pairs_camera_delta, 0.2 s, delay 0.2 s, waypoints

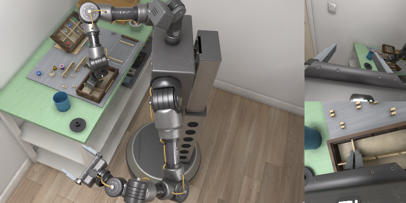R -353 -88 1683, -41 37 83, 39 -75 53, 3. L -308 230 1178, -84 -43 34, 55 -72 43, 110. Base. Camera 1401, 4 -56 -83

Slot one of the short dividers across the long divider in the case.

R: position x=+0 y=+0 z=+0 rotation rx=+0.1 ry=+0.3 rz=-0.3 grip=+15 | L: position x=-1 y=-1 z=+1 | base forward=+0 left=+0 turn_left=+0.0
